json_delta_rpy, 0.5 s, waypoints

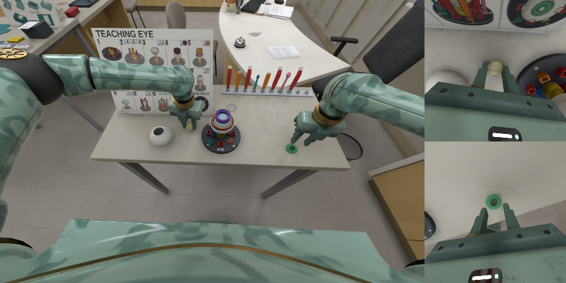R 427 -294 58, 1 -1 -100, -17 -99 1, 34. L 511 109 16, 0 0 -100, -17 -99 0, 31. Base. Camera 159 3 478, 52 2 -86, 4 -100 0

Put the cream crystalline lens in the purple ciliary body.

{"right": {"rotation": {"roll": 0.1, "pitch": 0.2, "yaw": -0.4}}, "left": {"position": {"x": -0.4, "y": -2.7, "z": 51.0}, "rotation": {"roll": -0.3, "pitch": 0.0, "yaw": -0.1}, "grip": 0.25}, "base": {"forward": 0.1, "left": -0.1, "turn_left": 0.0}}
